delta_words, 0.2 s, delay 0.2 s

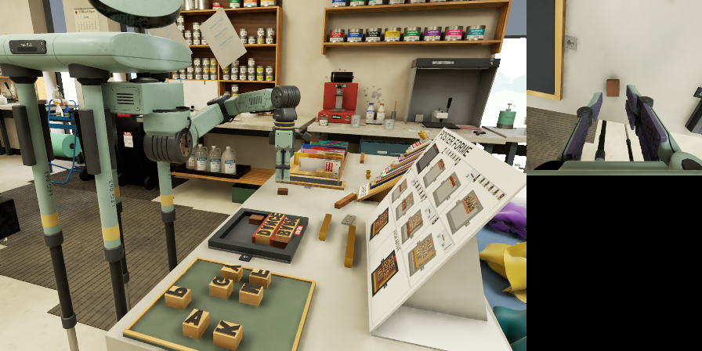R 69 303 1012, 0 100 -1, -10 -1 -100, 38. Base. Camera 365, 0 29 96, 100 -2 0

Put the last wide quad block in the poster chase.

R right 2 down 9 away 3 tipaway 0
